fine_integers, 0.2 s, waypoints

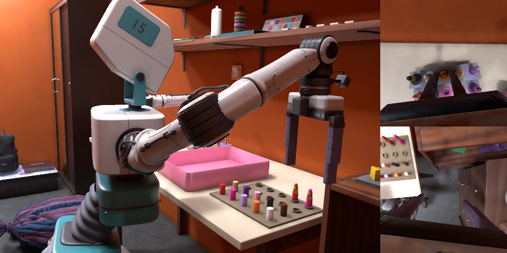R 389 -470 246, 0 0 -100, 0 -100 0, 128. L 597 638 77, 46 21 -87, 42 -91 0, 35. Base. Camera -87 -1075 463, 30 94 -17, 95 -30 2
38923,-46964,24596,-31411,19,6,12800,59732,63766,7704,-28641,-6314,-7694,3478,0,0,0

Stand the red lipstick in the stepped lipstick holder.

38923,-46963,24598,-31411,26,11,12800,59729,63772,8404,-28688,-6193,-7704,3478,-16,7,0
